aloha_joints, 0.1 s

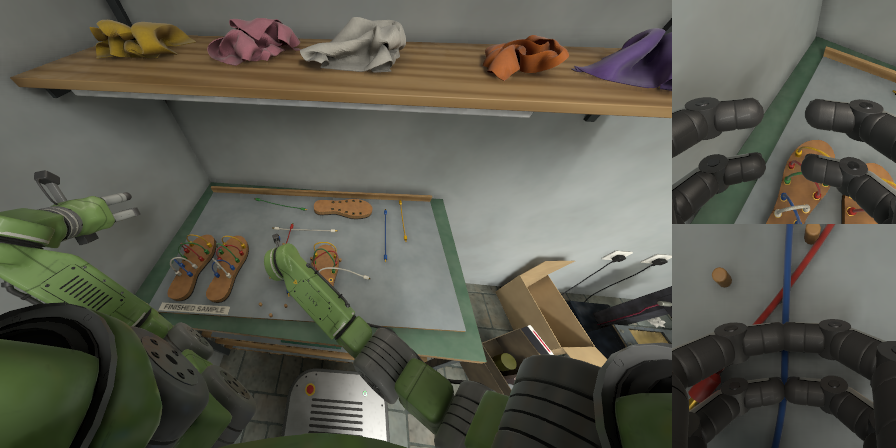R joints -51 -2 49 54 143 87 -93, 476 211 21, 44 24 -87, 47 -88 0, 0, tips 19 -4 131, 18 4 131, -18 7 131, -18 -7 131. L joints 58 -4 55 101 164 124 -149, 434 557 332, 74 35 -57, 43 -90 0, 22, tips 19 18 130, 18 -19 130, -18 -19 131, -18 19 131. Torso joints 706. Base. Camera 106 6 726, 62 4 -78, 6 -100 0
[1.018, -0.072, 0.955, 1.762, 2.856, 2.172, -2.594, 0.17, 0.019, 0.018, 0.130, 0.018, -0.019, 0.130, -0.018, -0.019, 0.131, -0.018, 0.019, 0.131, -0.884, -0.027, 0.847, 0.948, 2.499, 1.522, -1.615, 0.00, 0.019, -0.004, 0.131, 0.018, 0.004, 0.131, -0.018, 0.007, 0.131, -0.018, -0.007, 0.131, 0.706, 0.000, 0.000, 0.000]

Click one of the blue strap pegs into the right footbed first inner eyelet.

[1.018, -0.071, 0.955, 1.761, 2.855, 2.172, -2.594, 0.17, 0.019, 0.019, 0.130, 0.018, -0.020, 0.130, -0.018, -0.019, 0.131, -0.018, 0.019, 0.131, -0.887, -0.030, 0.841, 0.948, 2.498, 1.515, -1.605, 0.00, 0.019, -0.010, 0.129, 0.018, 0.006, 0.127, -0.018, 0.007, 0.127, -0.018, -0.007, 0.127, 0.705, 0.000, 0.000, 0.000]
